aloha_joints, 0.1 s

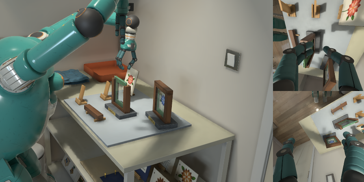R joints 141 49 -71 75 122 -116 -23, 434 -71 1263, 0 0 -100, 0 100 0, 126, tips 0 -75 146, 12 74 147, -12 74 147. L joints 117 77 -88 92 -64 93 64, 490 278 1029, -13 -7 -99, 90 40 -14, 26, tips 0 22 145, 12 -21 146, -12 -22 146. Torso joints 439. Base. Camera 323 -1408 1547, 13 92 -36, 99 -12 4
[2.048, 1.345, -1.537, 1.612, -1.122, 1.625, 1.111, 0.21, 0.000, 0.022, 0.145, 0.012, -0.021, 0.146, -0.012, -0.022, 0.146, 2.457, 0.853, -1.231, 1.312, 2.129, -2.016, -0.394, 1.00, 0.000, -0.075, 0.146, 0.012, 0.074, 0.147, -0.012, 0.074, 0.147, 0.439, 0.000, 0.000, 0.000]

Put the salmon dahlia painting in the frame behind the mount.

[2.015, 1.349, -1.549, 1.433, -1.133, 1.686, 0.930, 0.21, 0.000, 0.022, 0.145, 0.012, -0.021, 0.147, -0.012, -0.021, 0.146, 2.455, 0.851, -1.233, 1.311, 2.129, -2.015, -0.395, 1.00, 0.000, -0.075, 0.146, 0.012, 0.074, 0.147, -0.012, 0.074, 0.147, 0.439, 0.000, 0.000, 0.000]
